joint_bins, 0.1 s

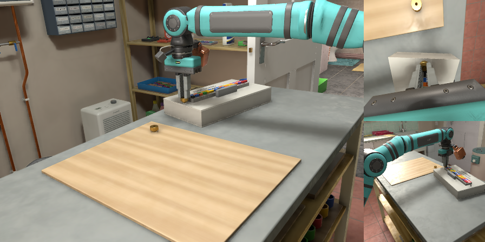R joints -14 31 58 0 90 96, 934 219 87, 0 0 -100, 99 14 0, 13. Base. Camera 235 954 377, 65 -67 -35, -73 -68 -6

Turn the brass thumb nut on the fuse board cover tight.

128 129 127 129 130 170 31 128 128 128
